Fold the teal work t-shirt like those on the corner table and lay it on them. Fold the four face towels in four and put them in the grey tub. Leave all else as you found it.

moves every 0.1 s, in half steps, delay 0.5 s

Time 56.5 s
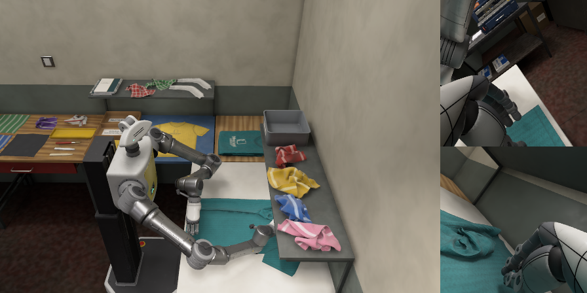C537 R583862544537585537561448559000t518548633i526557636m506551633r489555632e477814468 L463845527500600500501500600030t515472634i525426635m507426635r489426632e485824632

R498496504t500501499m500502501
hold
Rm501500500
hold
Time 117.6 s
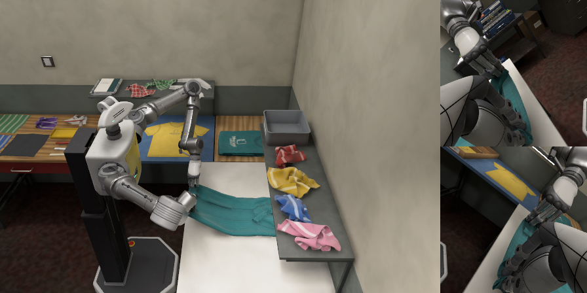C537 R458828543501600504502496600000t517540635i526554635m509556636r489551632e451725448 L461828591500600495502505600002t516462635i527446636m510442638r489448632e455731692

R502446500504498500500t505536484 L502446502496500500500t505463483e480424475
R504446498504500500500t505536484 L502446500496500500500t505463483e478428475
R504448500504500500500t505536483i495481492e476458506 L500448500496500500500t505463483e478432474
R502448500t505536483e476464504 L500448500t505463483e478434472
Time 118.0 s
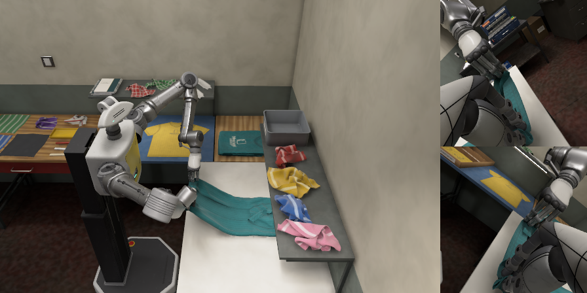C537 R459817543500600508502492600000t517540635i526555635m509556636r489551632e446714448 L461817592500600492501508600002t516462635i527446636m510442638r489448632e451719692

R504448498502500502500t505536483i495480491 L502448500498502500500t505463483e476434472
R504448498504500502500t505536483m496487494 L504448500496502500500t505463483e475452484
R502446500506500500500t505536483e472476496 L504446500494500500500t505463483e473480508
R502446500504500500500t505536483m498487493e471482492 L500448504t505463483e473488514
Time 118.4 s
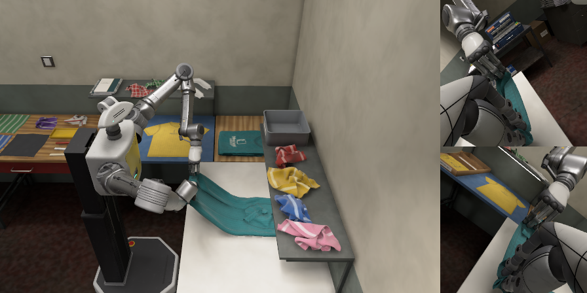C537 R460806543501599511502489599000t517541635i526555636m509557637r489551632e440703448 L462805592500599489501511599002t516462635i527446636m510442638r489448632e446704689

R502448500504500500500t505536483e473484492 L500450504496500500500t505463483e473486512
R502452500t505536483e477488494 L502452502t505463483e476486508
R500470500t505536483e488496497 L500470500t505463483e488490503
Rt505536483 Lt505463483e498498500
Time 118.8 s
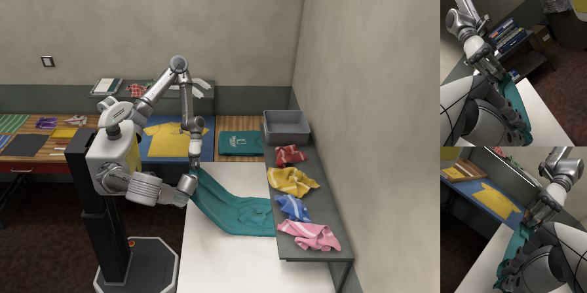C537 R461794542500599514501486599000t517541635i525555636m508556637r489551632e434696448 L463794592500599486502514599002t516462635i527446636m510442638r489449632e440692685

R500498500t505536483 Lt505463483
Rt505536483 Lt505463483
Rt505536483 L498498502498500500500t505463483
R496498500502500500500t505536483 Lt505463483
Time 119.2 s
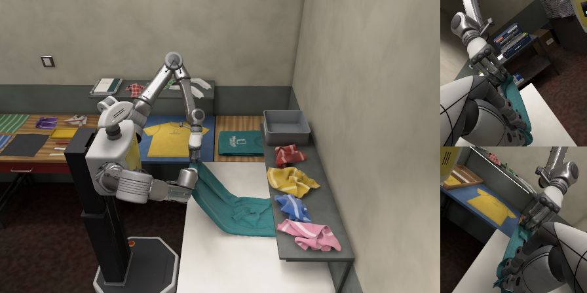C537 R462783543501599517502483599000t517541635i526554636m509556637r489551632e427692446 L464783592500599483501517599002t516461635i527445636m510442638r489449632e433688688

Rt505536483 Lt505463483
Rt505536483 Lt505463483
Rt505536483 Lt505463483
Rt505536483 Lt505463483
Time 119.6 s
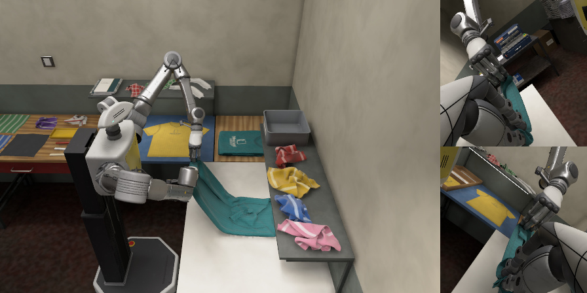C537 R462782542501599517502483599000t517542635i526554636m509556637r489551632e426692446 L464782592500599483501517599002t516461635i527445636m510442638r489449632e433688688

Rt505536483 Lt505463483
Rt505536483 Lt505463483
Rt505536483 Lt505463483
R496486500t505536483 L496486500t505463483
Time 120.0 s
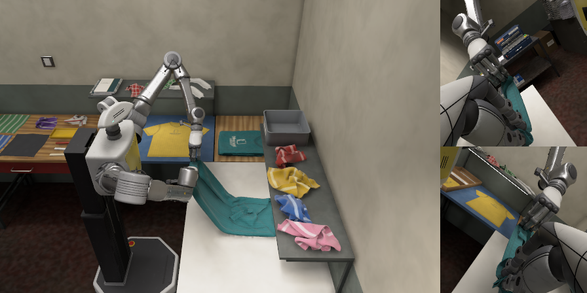C537 R462782542501598518502482598000t517542635i526554636m509556637r489551632e426692446 L464782592500598483501517598002t516461635i527445636m510442638r489449632e433689689

R498468500t505536483e488486501 L498468500t505463483e486486497
R496458500t505536483e484488499 L498456500t505463483e482484499
R496456500t505536483e484492495 L496456500t505463483e482486501
R498456500t505536483e486496495 L496456500t505463483e482486499
R498458500t505536483e486498495 L498456500t505463483e482486499
R500470498t505536483e492500497 L498470500t505463483
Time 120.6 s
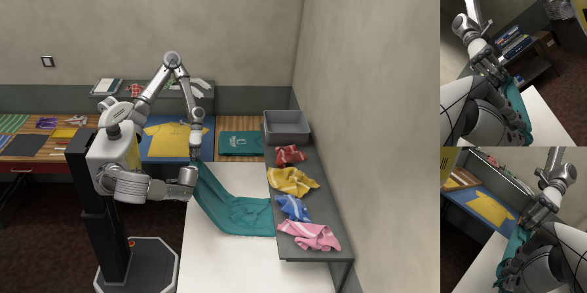C537 R462780543500598518501482598000t517542635i526554636m509556637r489551632e426692446 L464780592500598483501517598002t516461635i527445636m510442638r489449632e432688689

R498486498t505536483 L498488500t505463483
Rt505536483 Lt505463483
Rt505536483 L498498500t505463483
Rt505536483 Lt505463483
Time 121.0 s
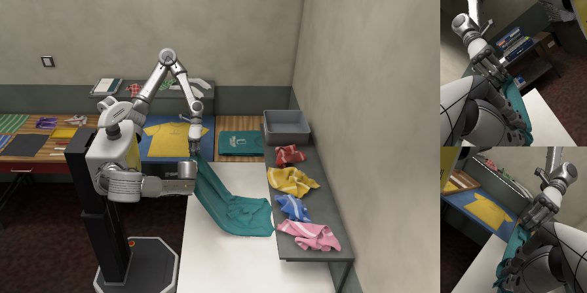C537 R462771543501598518502482598000t517542635i526554636m509556637r489551632e421689445 L464771592500598483501517598002t516461635i527445636m510442638r489449632e427684689

Rt505536483 Lt505463483
Rt505536483m496487493 Lt505463483
Rt505536483 Lt505463483
Rt505536483 Lt505463483
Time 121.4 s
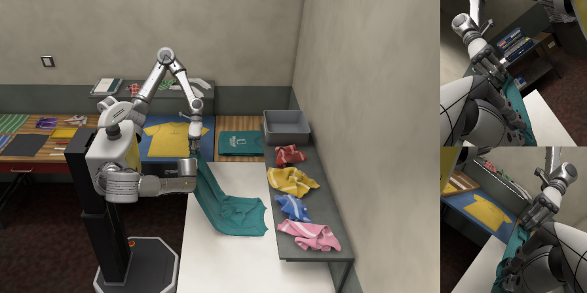C537 R462768542501598518502482598000t517542635i526554636m509556637r489551632e419689444 L464768592500598483501517598002t516461635i527445636m510442638r489449632e425683689

Rt504535483i494480491 Lt505463483
Rt504535483 Lt505463483
Rt504535483 Lt505463483
Rt505535483 Lt505463483
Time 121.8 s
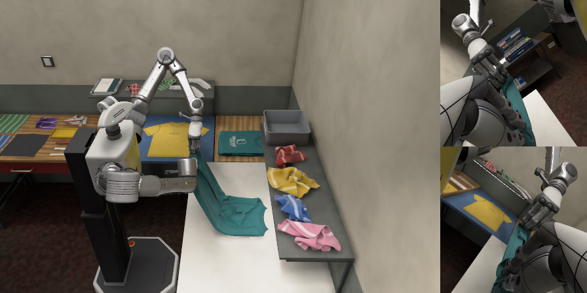C537 R462768542501598518502482598000t517542635i526555636m505556637r489551632e419689444 L464768592500598483501517598002t516461635i527445636m510442638r489449632e425683689

Rt505535483 Lt505463483
Rt505535483 Lt505463483
Rt505535483 Lt505463483
R498510500t505535483 L498512500t505463483
R500534502t505535483e528526496 L500534500t505463483e529530508
R500552502t505535483e537542491 L502550500t505463483e539546515
R502556500t505535483e537544491 L504556502t505463483e539550513
R500554500t505535483e533544492 L502554500t505463483e539550513
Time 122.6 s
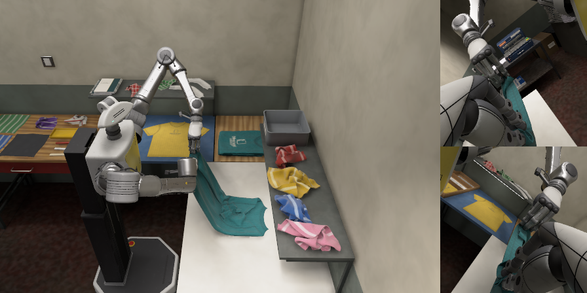C537 R462768542501598518502482598000t517542635i526554636m503554636r489551631e419689444 L464768592500598483501517598002t516461635i527445636m510442638r489449632e425683689

R498552500500500500500t505535483e533546492 L500554500t505463483e537552511
R498552500t505535483e534548494 L498554500t505463483e537554511
R500554500t505535483e534550494 L500554500t505463483e535554510
R510548499t505535483e532544498 L510548501t505463483e532548506
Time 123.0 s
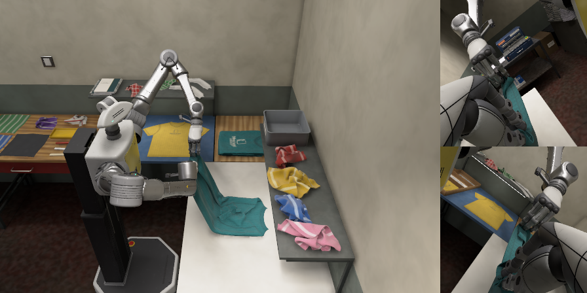C537 R462775543501598517501483598000t517542635i526554636m503554636r489551631e424694443 L464775592500599483501517599002t516461635i527445636m510442638r489449632e430688691

R524538500500502500500t505535483 L524536500498498500500t505463483
R536526501502504500500t505535483 L538524501t505463483
R546518501t505535483 L546518501498496498500t505463483
R550514498502504498500t505535483 L548516501498496498500t505463483
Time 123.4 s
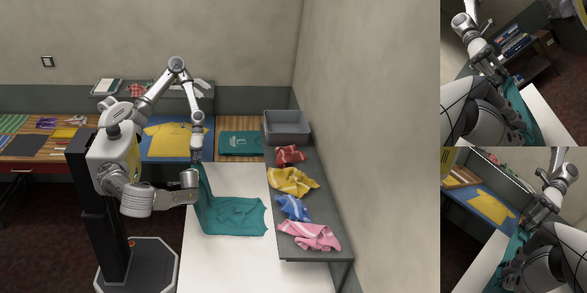C537 R463787543500598517501483598000t517542635i526554636m503554636r489551631e430703441 L465787592500599483501517599002t516461635i527445636m510442638r489449632e437699693

R550514498502506498500t505535483 L550514500498494500500t505463483
R550514498502506500500t505535483 L550514500t505463483
R550514500502506500500t505535483 L550514500498496498500t505463483
R552514500502506498500t505535483 L552514500498494498500t505463483
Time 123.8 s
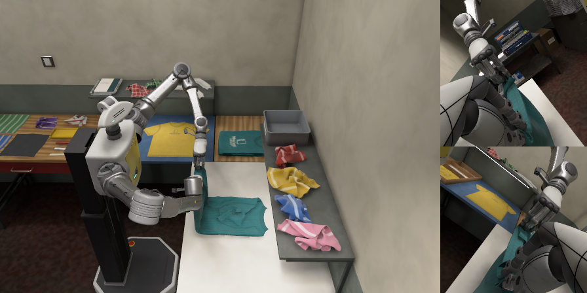C537 R468796543500598518503482598000t517542635i526554636m503554636r489551631e436711441 L471796592500598482500518598002t516461635i527445636m510442638r489449632e443707694

R550514500502504498500t505535483 L550514500498494498500t505463483
R548518499502506498500t505535483 L550516500498494498500t505463483
R548522499502506498500t505535483 L546522501498494498500t505463483
R546526499502506498500t505535483 L544526501498494498500t505463483
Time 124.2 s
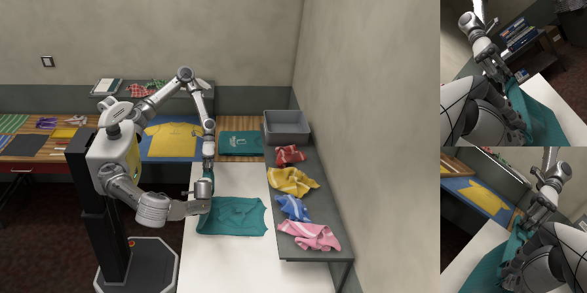C537 R480799542501598519506481598000t517542635i526554636m503554636r489551631e441716442 L482799592500598481497519598002t517461635i527445636m510442638r489449632e448712692

R544528501502508498500t505535483 L542530501498494498500t505463483
R542532501502508498500t505535483 L542532501498492498500t505463483
R542532499502508500500t505535483 L542530501498492498500t505463483
R542530499502508500500t505535483 L542530501498492498500t505463483
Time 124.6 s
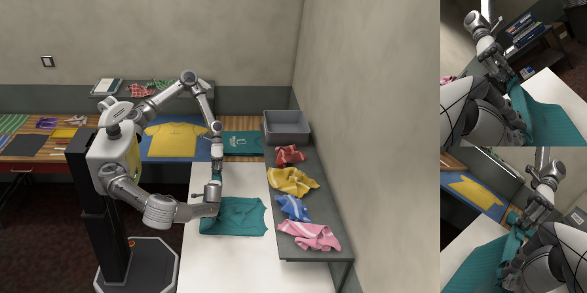C537 R491803542502598520510480597000t517542635i526554636m503554636r489551631e446721445 L494803591501598480493520598002t517461635i527445636m510442638r489449632e453717690

R542530499502508498500t505535483 L542530501496492498500t505464483
R542532501504508498500t505535483 L542532501496492498500t505464483
R542532501502508498500t505535483 L542532501498494498500t505464483
R542530499502508498500t505535483 L542532501498494498500t505464483
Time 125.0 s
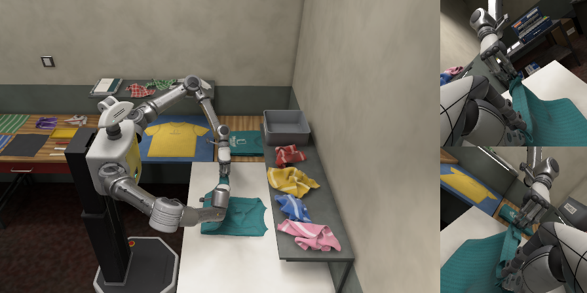C537 R502810542503598522514478597000t517542635i526554636m503554636r489551631e451728447 L504810591502598478488522597002t517461635i527445636m510442638r489449632e457724688

R542530499502508498500t505535483 L542530501498492498500t505464483
R542532499502508498500t505535483 L540532501498492498500t505464483
R542532501502508498500t505535483 L540532501498492498500t505464483
R538534499502508498500t505535483 L540534499500492498500t505464483
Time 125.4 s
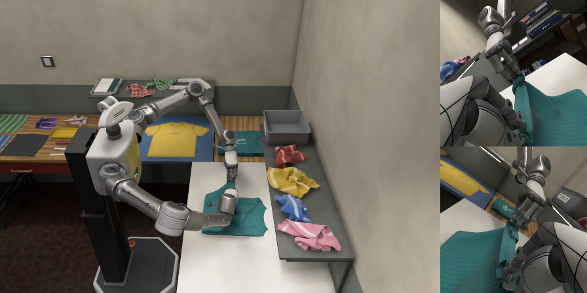C537 R511817542504597523519476595000t517542635i526554636m503554636r489551631e455736449 L514817591504597476483524596002t517461635i527445636m510442638r489449632e461733685

R534538502500508498500t505535483 L536538499500492498500t505464483
R534540500500508498500t505535483 L534540500500492498500t505464483
R532542500500508498500t504535483 L534540502500492498500t505464483
R532540502500508498500t504535483 L532540502500492498500t505464484
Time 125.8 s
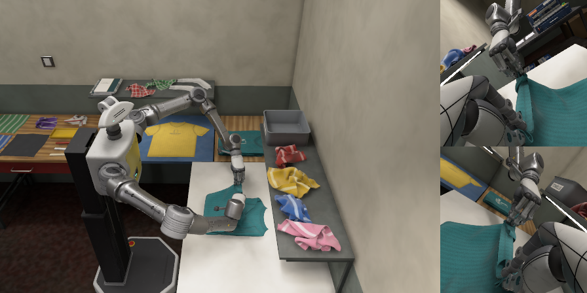C537 R521824542506597524525475594000t517542635i526554636m503554636r489551631e458743453 L524824591505597475479525594002t517461635i527445636m510442638r489449632e464741682

R534540502500508498500t504535483 L532540500500490498500t505464484
R534540500500508500500t504535483 L532540500500490498500t505464483
R532540500500508500500t504535483 L532540500500492498500t505464483
R532540500500508498500t504535483 L534540500500492500500t505464483
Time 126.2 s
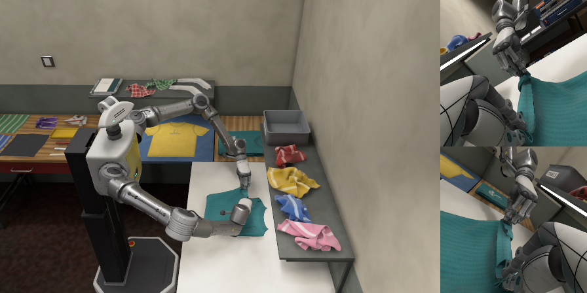C537 R530833542507597525530474592000t517542635i526554636m503554636r489551631e461752457 L532833591507597475474526593002t517461635i527445636m510442638r489449632e467749678

R532540500500508498500t504535483 L534542500502492500500t505464483
R534542500500508498500t504535483 L532540500502492498500t505464483
R534540502498508498500t504535483 L532540502500492498500t505464483
R524530502498508498500t504535483 L524530502500494498500t505464483
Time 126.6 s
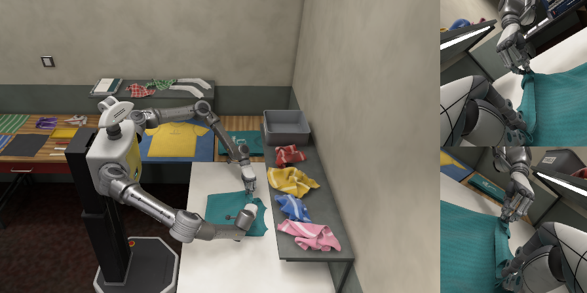C537 R538842542509597524535474590000t517542635i526554636m503554636r489551631e464760462 L540842591509596475468526591002t517461635i527445636m510442638r489449632e469758673

R510512501t504535483 L510514501t505464483
Rt504535483 Lt505464483
Rt504535483 L496494500500498498500t505464483
Rt504535483 Lt505464483
